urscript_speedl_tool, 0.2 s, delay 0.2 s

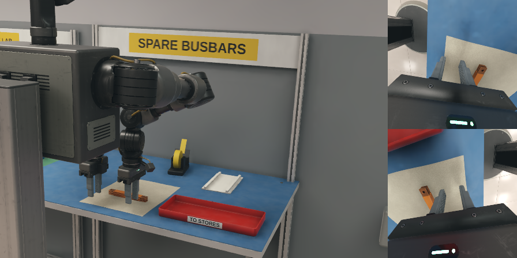R -193 594 1396, 0 100 1, -40 1 -92, 34. L -334 592 1440, 0 100 0, 40 0 92, 33. Base. Camera 1514, 1 23 97, 100 -4 0

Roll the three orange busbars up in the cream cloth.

speedl(in_tool([0.003, 0.000, 0.001, 0.00, 0.00, 0.00]), a=5) # right
rq_move(177) # right
speedl(in_tool([0.000, 0.000, 0.000, 0.00, 0.00, 0.00]), a=5) # left
rq_move(179) # left
set_base([0.000, 0.000, 0.00])
